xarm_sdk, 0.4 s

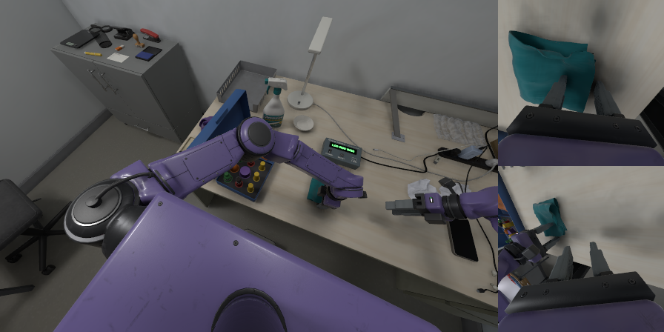R 447 -368 121, -5 53 -85, 8 -84 -53, 34. L 421 -166 15, 8 1 -100, -99 -11 -8, 53. Base. Head 25 62. Camera 108 27 698, 43 20 -88, 42 -91 0
right.set_servo_cartesian([446.6, -368.1, 120.7, -147.8, 0.2, 5.5])
right.set_gripper_position(309)
left.set_servo_cartesian([421.3, -166.1, 15.0, -175.2, -0.1, -83.5])
left.set_gripper_position(475)
base.move(0.0, 0.0, 0.0)
head.move(24.9, 62.0)

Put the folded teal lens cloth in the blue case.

right.set_servo_cartesian([446.8, -368.0, 120.6, -147.8, 0.2, 5.5])
left.set_servo_cartesian([428.3, -164.7, 14.7, -173.0, 0.1, -83.5])
left.set_gripper_position(294)
